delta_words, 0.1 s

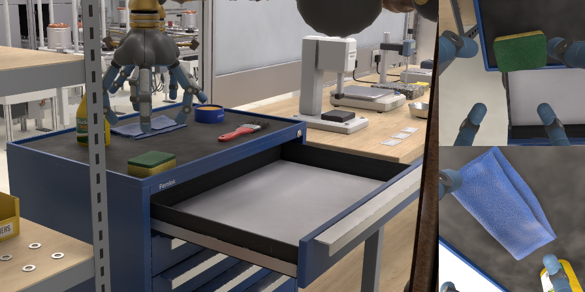R -168 308 1575, 0 100 0, -46 0 -89, 150, tips 0 -88 179, 146 0 157, 0 81 179, -142 0 161. L -147 271 1199, 0 100 -1, -10 1 100, 115, tips 0 67 179, 67 0 179, 0 -67 179, -67 0 179. Camera 1356, 0 27 96, 100 -1 0

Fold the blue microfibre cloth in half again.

R left 2 down 10 near 5 cw 7 close 17t500508500i500500500m500488500r496500496 L right 0 open 1t500500500i500500500r500500500
